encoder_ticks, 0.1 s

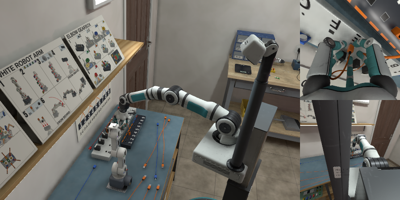R joints 0 75 45 5 48 -93, 835 20 70, 20 6 -98, -1 100 6, 39, tips 0 -27 146, 26 -9 146, 16 22 146, -17 23 147, -27 -9 147. Torso joints 727. Base. Camera -169 1238 1289, 44 -72 -53, -84 -55 5
2045,2906,2554,2103,2597,991,39,0,-27,146,26,-9,146,16,22,146,-17,23,147,-27,-9,147,727,0,0,2048

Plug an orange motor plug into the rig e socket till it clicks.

2045,2905,2555,2103,2597,991,31,0,-22,146,22,-7,146,13,19,146,-14,19,147,-22,-7,147,727,0,0,2048
